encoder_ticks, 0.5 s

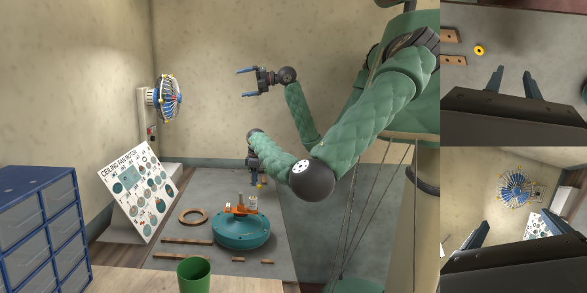R joints 19 -6 -27 134 -21 -76 78, 701 1 1346, 98 11 -17, -10 -42 -90, 110. L joints 40 40 -68 113 51 -92 68, 603 120 906, 0 0 -100, -4 100 0, 42. Torso joints 901. Base. Camera 401 1270 1403, 30 -92 -27, -95 -31 0
2261,1975,1737,3575,1808,1188,2939,110,2505,2498,1269,3339,2624,998,2825,42,901,0,0,2048

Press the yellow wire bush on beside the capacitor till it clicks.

2261,1975,1736,3575,1806,1188,2939,110,2510,2405,1231,3296,2587,987,2847,42,901,0,0,2048
